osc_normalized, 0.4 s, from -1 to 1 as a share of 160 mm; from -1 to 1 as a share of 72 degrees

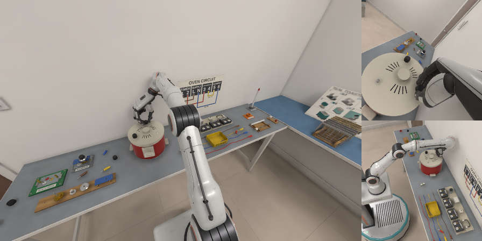R 712 97 177, 0 0 -100, -3 100 0, 18, tips 22 46 176, 34 85 178, 8 85 178, -14 61 80, -31 59 72. Camera 22 124 682, 73 -30 -61, -38 -92 0

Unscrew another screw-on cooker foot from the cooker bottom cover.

[0.001, -0.001, -0.003, -0.001, 0.000, -0.080, 0.65, 0.002, -0.043, 0.005, 0.005, 0.036, 0.006, 0.000, 0.032, 0.006, 0.000, 0.000, 0.000, 0.000, 0.000, 0.000]
